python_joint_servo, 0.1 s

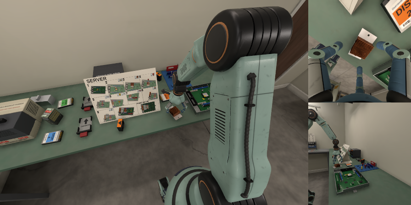R joints 7 26 115 0 32 66, 429 -60 70, 0 -1 -100, 28 -96 1, 92, tips 0 -54 147, 47 27 147, -46 27 147. Torso joints 300. Base. Camera 43 190 695, 59 -17 -79, -27 -96 0
arm.servo_j([0.131, 0.460, 2.012, 0.008, 0.560, 1.149])
arm.gripper.move(0.092)
arm.move_thumb(0.000, -0.054, 0.147)
arm.move_index(0.047, 0.027, 0.147)
arm.move_middle(-0.046, 0.027, 0.147)
torso.move(0.300)
base.move(0.000, 0.000, 0.000)

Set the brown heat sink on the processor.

arm.servo_j([0.131, 0.471, 2.016, 0.017, 0.546, 1.145])
arm.move_middle(-0.047, 0.026, 0.147)
